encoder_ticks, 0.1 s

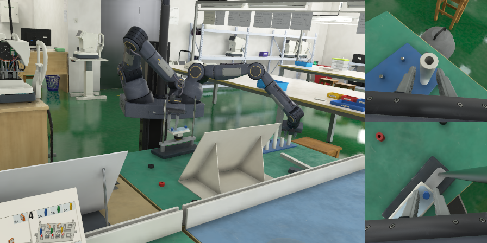R joints -8 58 34 124 -88 57 -48, 347 -18 894, 24 -9 -97, -34 -94 1, 26. L joints 47 66 -9 50 -54 69 -52, 300 719 823, -60 38 -71, 53 85 0, 40. Torso joints 584. Base. Camera 1974 -493 1389, -92 30 -26, 29 95 7
1953,2703,2437,3454,1041,2699,1501,26,2587,2799,1947,2613,1432,2833,1451,40,584,0,0,2048

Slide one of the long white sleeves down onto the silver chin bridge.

1953,2703,2437,3454,1041,2700,1501,26,2587,2799,1947,2613,1432,2833,1451,0,584,0,0,2048
